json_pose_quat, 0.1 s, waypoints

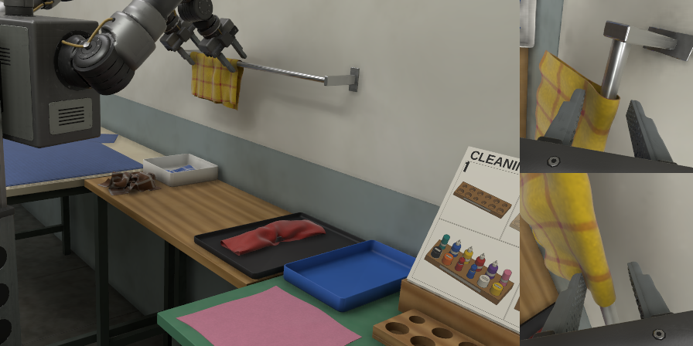R 629 -197 425, 68 -21 -71, 67 -21 71, 45. L 692 11 422, 68 -21 -70, 67 -21 71, 46. Base. Camera -820 -1267 598, 80 53 -27, 57 -82 5
{"right": {"position": [0.629, -0.197, 0.425], "rotation": [0.309, 0.743, 0.548, 0.228], "gripper": 0.045}, "left": {"position": [0.692, 0.011, 0.422], "rotation": [0.312, 0.743, 0.546, 0.229], "gripper": 0.046}, "base": [0.000, 0.000, 0.000]}

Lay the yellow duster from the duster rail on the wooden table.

{"right": {"position": [0.632, -0.197, 0.428], "rotation": [0.308, 0.743, 0.549, 0.228]}, "left": {"position": [0.693, 0.011, 0.423], "rotation": [0.305, 0.746, 0.548, 0.225], "gripper": 0.045}, "base": [0.000, 0.000, 0.001]}
